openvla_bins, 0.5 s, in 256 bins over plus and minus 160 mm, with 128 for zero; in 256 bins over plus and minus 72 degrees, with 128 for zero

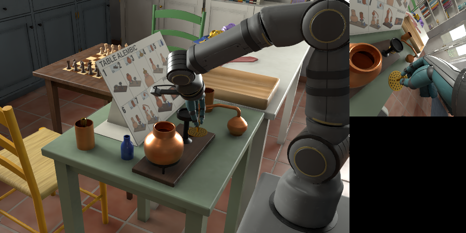R 62 12 954, 12 90 43, 36 -44 82, 5, tips 13 29 104, 20 46 106, 5 47 105. Base. Camera 645, 4 -88 -48

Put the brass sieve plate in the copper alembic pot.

71 122 137 128 128 128 0 128 128 128 128 128 128 128 128 128 128 128 128
